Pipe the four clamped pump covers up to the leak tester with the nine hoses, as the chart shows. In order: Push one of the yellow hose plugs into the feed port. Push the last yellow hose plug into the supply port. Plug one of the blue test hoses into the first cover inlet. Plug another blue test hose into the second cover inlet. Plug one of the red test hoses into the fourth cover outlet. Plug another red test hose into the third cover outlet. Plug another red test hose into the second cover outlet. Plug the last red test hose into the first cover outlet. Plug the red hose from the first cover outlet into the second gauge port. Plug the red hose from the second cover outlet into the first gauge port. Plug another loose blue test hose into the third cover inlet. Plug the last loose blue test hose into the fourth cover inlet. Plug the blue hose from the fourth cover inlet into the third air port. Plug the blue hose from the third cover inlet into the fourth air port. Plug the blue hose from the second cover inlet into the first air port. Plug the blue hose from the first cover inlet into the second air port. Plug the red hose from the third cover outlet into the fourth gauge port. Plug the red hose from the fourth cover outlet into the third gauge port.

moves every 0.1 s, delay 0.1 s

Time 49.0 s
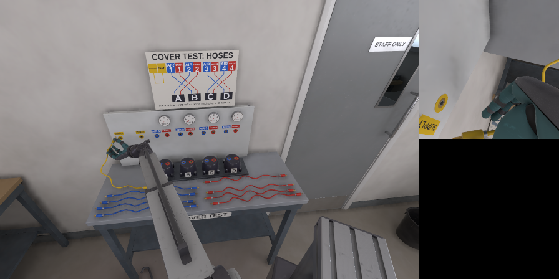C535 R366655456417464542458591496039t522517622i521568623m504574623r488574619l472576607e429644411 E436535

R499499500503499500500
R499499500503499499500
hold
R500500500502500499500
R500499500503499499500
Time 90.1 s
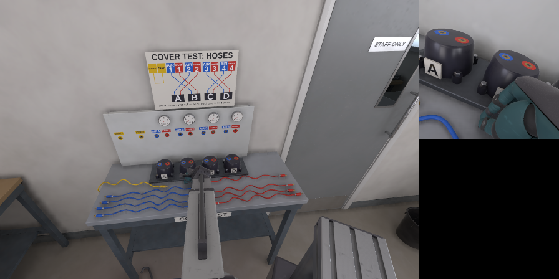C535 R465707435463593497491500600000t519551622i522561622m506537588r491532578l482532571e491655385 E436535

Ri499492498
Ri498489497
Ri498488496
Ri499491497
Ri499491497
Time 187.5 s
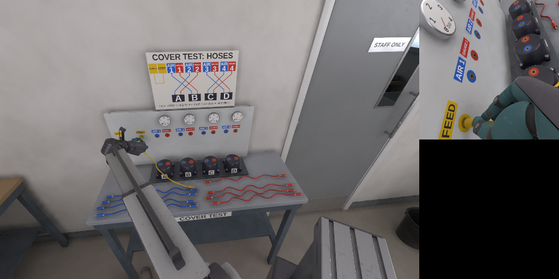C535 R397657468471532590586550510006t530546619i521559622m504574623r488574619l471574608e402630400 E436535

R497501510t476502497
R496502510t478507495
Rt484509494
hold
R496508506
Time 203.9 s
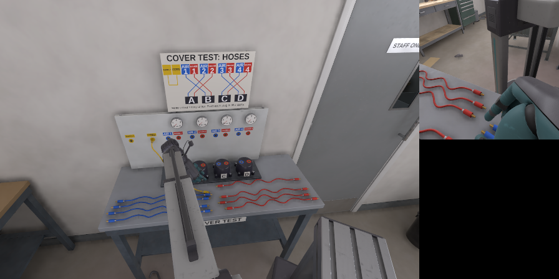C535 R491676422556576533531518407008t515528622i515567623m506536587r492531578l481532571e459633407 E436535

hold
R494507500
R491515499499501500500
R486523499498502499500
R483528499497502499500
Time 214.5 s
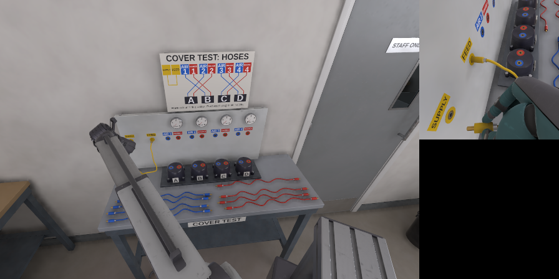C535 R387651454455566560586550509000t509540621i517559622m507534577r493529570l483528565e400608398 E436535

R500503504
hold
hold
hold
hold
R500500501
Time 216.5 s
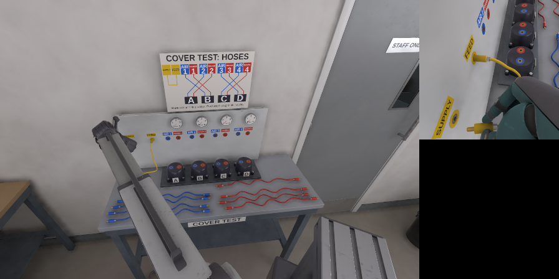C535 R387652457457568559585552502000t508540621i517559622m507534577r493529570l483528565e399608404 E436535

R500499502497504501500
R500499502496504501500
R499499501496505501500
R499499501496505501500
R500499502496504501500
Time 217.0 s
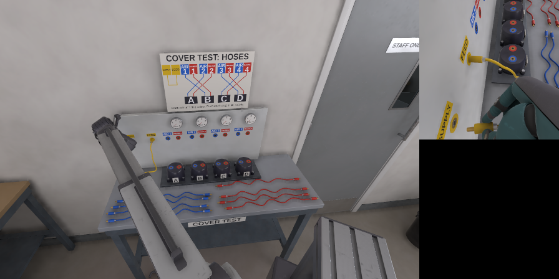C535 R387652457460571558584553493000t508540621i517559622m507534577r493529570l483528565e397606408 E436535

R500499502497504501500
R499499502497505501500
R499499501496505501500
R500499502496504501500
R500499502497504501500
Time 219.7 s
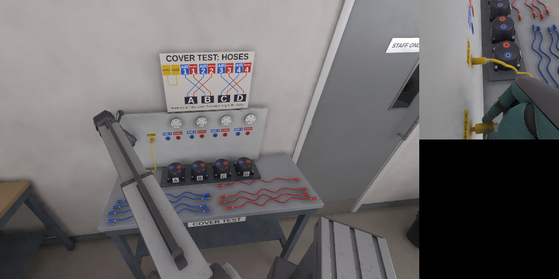C535 R387651465467573560580555476000t507541620i517559622m507534576r493529570l483528565e394604419 E436535

hold
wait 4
Rt507516493i502484495m500499500r500500499l500500502
R498501503t501500500i501500500m500500501r499500500l500500499
Rt500499500i500501500m501500500r499500500l501500500
R498501502m501500500r500500499l501500500
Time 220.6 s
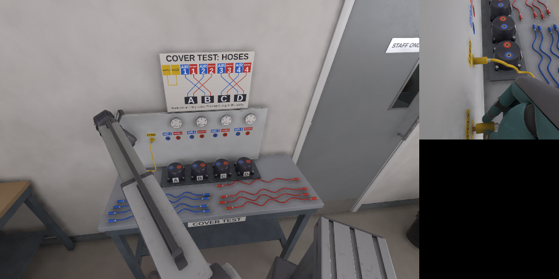C535 R387651465467573560580555476000t507540620i518561622m506534576r492529570l482528565e394604419 E436535

R499501500t500499500i499500500r501500500
R499500498t500499500i500501500
R501498498t500495500i499505501m499500501
R503495498t503490501i498509501m499501503r499501503l500502503
R507490497t506490501m499501507r499502505l500502502
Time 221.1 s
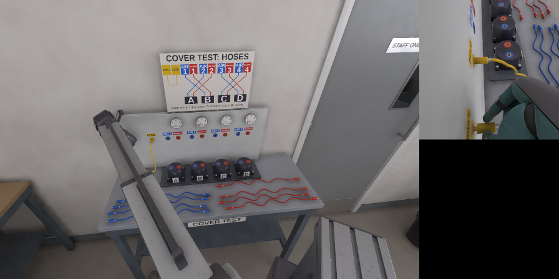C535 R387651465467573560580555477000t507537620i517564623m507534577r493529570l482528566e394603418 E436535

R509486495t506493501i499503500m500502507
R510485494t505497501i500499500m500501506r499502504l501501501
R509487495i500498500m500501504r499501503l501501501
R505492497m500501503
Rl500501501
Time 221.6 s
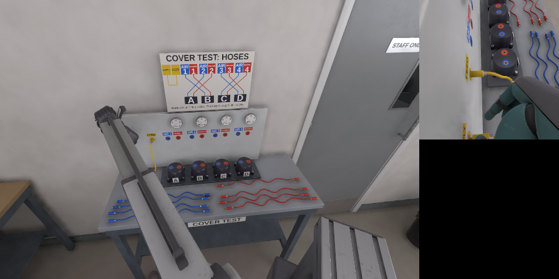C535 R392645462467573560580555477009t514528622i515568623m506536585r492531577l482530568e398598416 E436535

Rl500501501
hold
R500500500t507499500i504501500m499496503r500497505l502498504
Ri506501500m499501508r499502510l501499505
Rm499512515r498510516l499504511
Rt502499500i502499500m499513515r498511516l496508514
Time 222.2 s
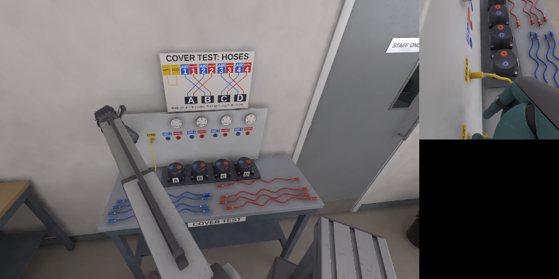C535 R392644462467573560580555477010t520527622i520568623m506535592r491531585l483530573e399597416 E436535

Rm500515514r498513515l496509513
Rm500517512r499515513l497511512
Rm499516511r499517512l499509509
Rm500513509r499517510l499507507
Rm500508506r500512507l500505505
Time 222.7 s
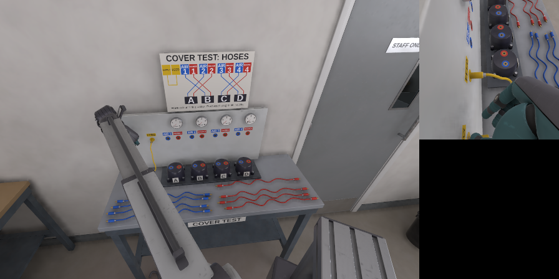C535 R392644462467573560580555477022t521527622i521567623m504561613r488554607l479544592e399597416 E436535

Rm500507505r500509506l500504505
Rm500506505r500507505l500504504
Rm500506505r500506504l499504504
Rm500505504r499507504l499504504
R499501500501500500500r499507504l499504504
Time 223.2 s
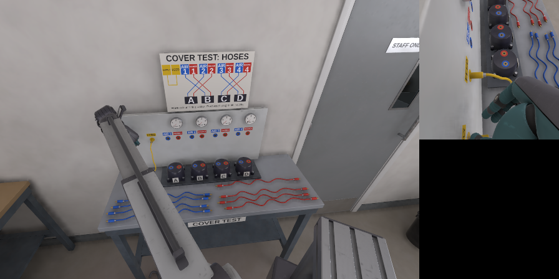C535 R392644462467573560580555477028t521527622i521567623m504571621r488567616l478550599e399597416 E436535

R497503498505501500500m500502501r499506503l500504503
R495507495510502499500l499505503
R494510492514503499500l499506503
R494511492516503500500l499505503
R493512492516502501500l499505502
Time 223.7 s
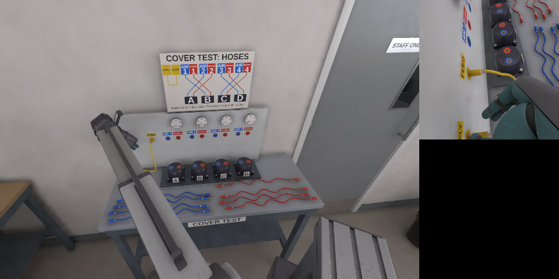C535 R390647461470563572580558483029t521526622i521567623m504574623r487574619l476558604e397603409 E436535

R493512492516501501500l499505502
R492511492515499501500l499506502
R493510494513499501500l499505502
R494510497511499502500l498506501
R494509499510499502500l498508501
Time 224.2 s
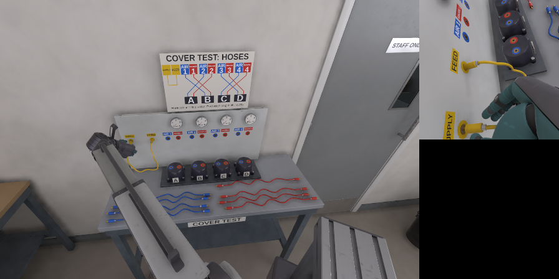C535 R387652458469541586578562499029t521526622i521567623m504574623r487575619l476563607e395616395 E436535

R494509500509499502500l497509501
R494508500508499502500r500499500
R496507500504499501500l496510500
hold
R499502501500500500500
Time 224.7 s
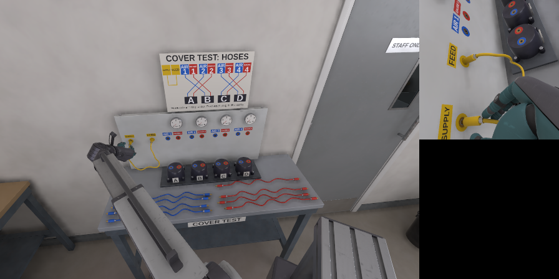C535 R385655458466529590577564509029t521526622i521567623m504574623r488575619l474571608e395625391 E436535

R499501501
hold
hold
hold
R501502501
R502504501
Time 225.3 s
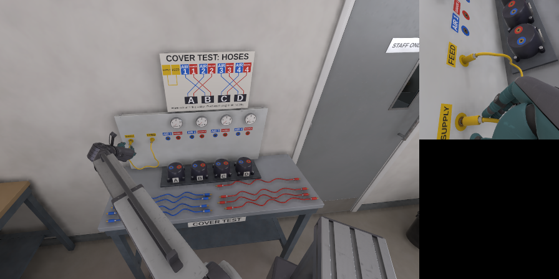C535 R385655458466529590577564509029t521526622i521567623m504574623r488574619l473575608e395625391 E436535

hold
R500501500
hold
hold
hold
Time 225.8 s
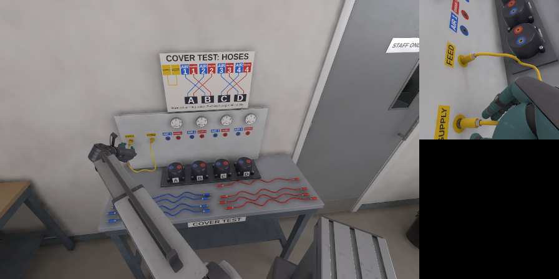C535 R385656458466529590577564509029t521526622i521567623m504574623r487574619l472576607e396626391 E436535

hold
hold
Rt500507500i500495499
Rt500518498i500483496
hold
Ri500488497
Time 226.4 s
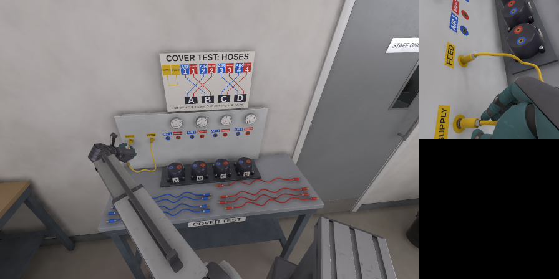C535 R385656458466529590577564509021t521532622i521562622m504574623r487574619l472576607e396626391 E436535

hold
hold
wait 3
R499500503
R499500505
R500499506
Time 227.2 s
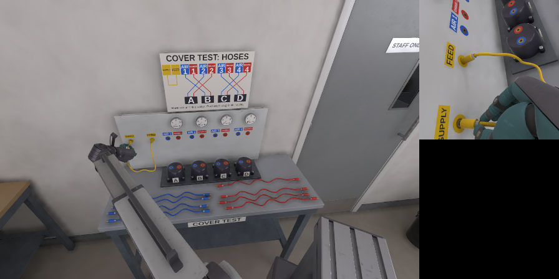C535 R385656458466529590577564509012t521539622i521557622m504574623r487574619l472576607e396626391 E436535

R500499506t501506498
R500499506t501508498
R500499506t502513495
R500499507t502518493
R500500507t502522490
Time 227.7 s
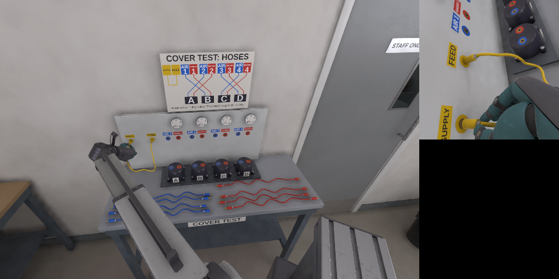C535 R385655459466529590577564509011t521539622i521557622m504574623r487574619l472576607e396625392 E436535

Rt503525486i500490496
Rt502527485i499483493
Ri498478491
Rt502528483i499479491
Rt502529483
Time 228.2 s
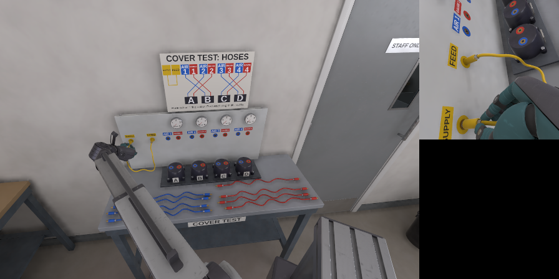C535 R386655459466529590577564509010t521541622i521558622m504574623r487574619l472576607e396625393 E436535

Rt500530482i497479491
Rt503531481i501483494
Rt503532480i502489497
Rt503533480i500485495
Rt503533479i501488496
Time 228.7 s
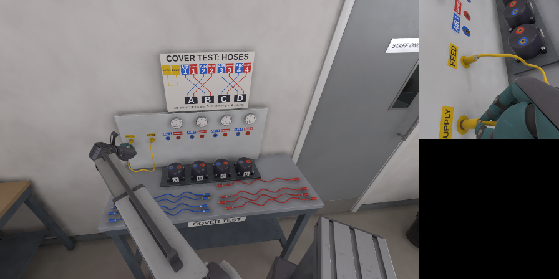C535 R386655459466529590577564509010t520541622i520558622m504574623r487574619l472576607e396625393 E436535

Ri500485495
Rt502531480i499479492
Rt502530480
Rt502529481i498478491
Rt501529481
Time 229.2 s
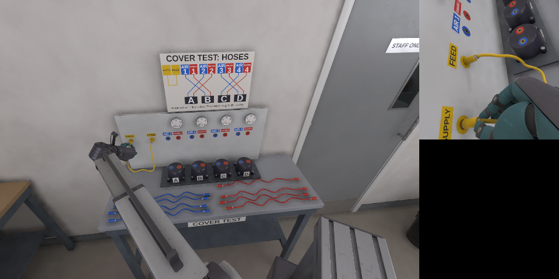C535 R386655459466529590577564508009t524543621i525559622m504574623r487574619l472576607e396625392 E436535

Rt501529482
hold
hold
R498501507t502503498
R498501509t503504497
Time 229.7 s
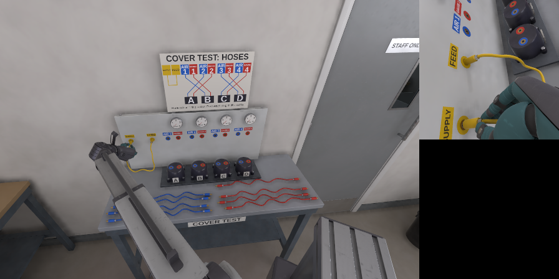C535 R386655460466529590577564508009t521543621i521560622m504574623r487574619l472576607e396625393 E436535

R498501511t504506495
R498501512t505511494
R498501512t505516493
R498502512t506518493
Rt508517493
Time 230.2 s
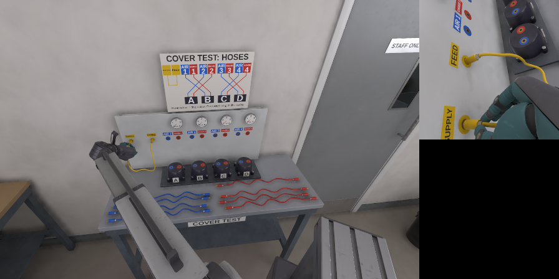C535 R385655461467529590577564508012t521538620i520556621m504574623r487574619l472576607e395625394 E436535

Rt510517493
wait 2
R498501512
R499501513
R499501514
hold
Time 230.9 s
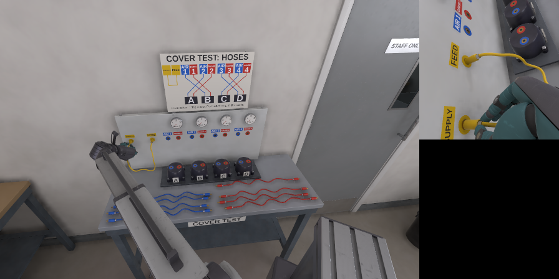C535 R386655462467529590577564508011t521539620i521556621m504574623r487574619l472576607e395625395 E436535

R498500511t507517493
Rt508517493
Rt509517493
Rt511517493
Rt512517493
Rt514516493
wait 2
Rt504495501i499510501
Rt507493501i498510501
Rt509490500i497510500
Rt510492499i498510499
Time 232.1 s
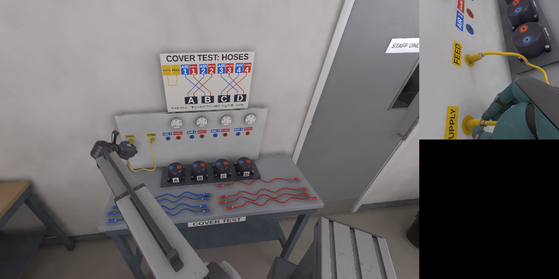C535 R386655464466529590577564508020t525534621i519564622m504574623r487574619l472576607e396625396 E436535

Rt502497500i501506500
Rt495499501i503502501
Rt492500501i503496501
Rt493499501
Rt496498501i501498501
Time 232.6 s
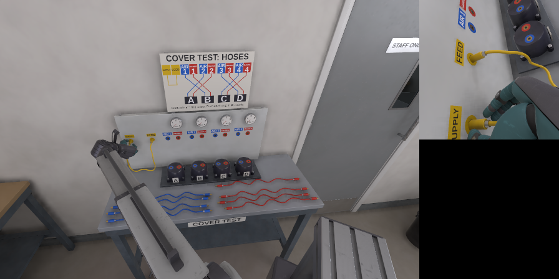C535 R385655464466529590577564509027t525529621i521568622m504574623r487574619l472576607e395625396 E436535

hold
Ri500501501
hold
R500500499
R504496494
R508490488498499500500
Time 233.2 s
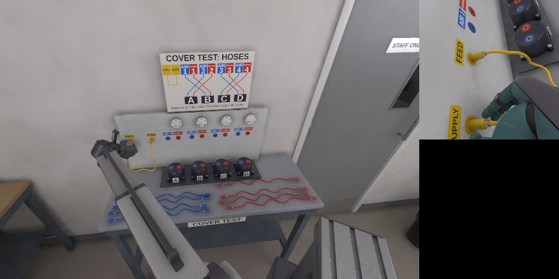C535 R385655464466529590577564509029t522527622i521568623m504574623r487574619l472576607e395625396 E436535

R513483484494495499500
R517480484489492498500
R518480485488490498500
R516482488489490499500
R509488492493494500500
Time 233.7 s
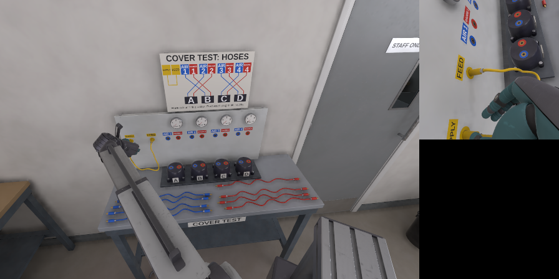C535 R392647456458540581577563508029t522527622i521568623m504574623r487574619l472576607e406613391 E436535

hold
hold
R499501501
hold
hold
R500497498504496496500t493501500i494500500m502465470r502463474l505474494
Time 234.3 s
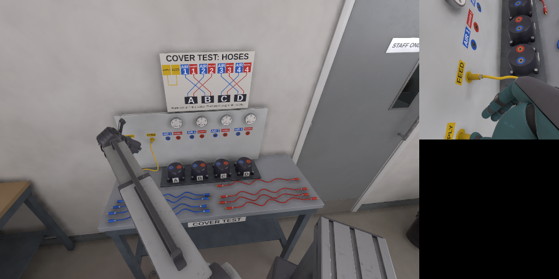C535 R394644453454545576576564508029t522527622i521568623m504574623r487574619l472576607e410609391 E436535

R501493495508492493500t494505498i495497499m502463464r504457459l509458474
R501489492511488489500t497522492i499480494l509461463
R502487490514486486500t498500500i498499500r502488477
R502486489516484483500t500508497i501491498m500498495
R502485489516484482500t498488504i497514503m500499499
